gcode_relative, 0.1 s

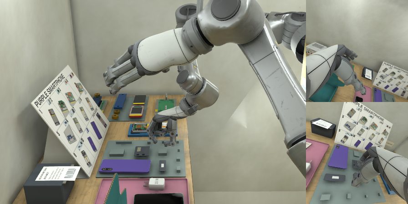R 567 -132 65, 20 12 -97, 90 -42 13, 12, tips 16 31 122, 18 71 124, 7 47 80, -11 43 71. L 612 265 441, 33 -71 -62, -89 -45 5, 104, tips 9 10 133, 25 -112 135, 7 -113 135, -11 -113 131. Base. Camera 580 985 653, 1 -93 -36, -100 1 -4

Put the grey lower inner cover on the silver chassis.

T1 G91 G1 X-0.4 Y10.5 Z-2.6 A-0.6 B0.9 C4.2 S11.1
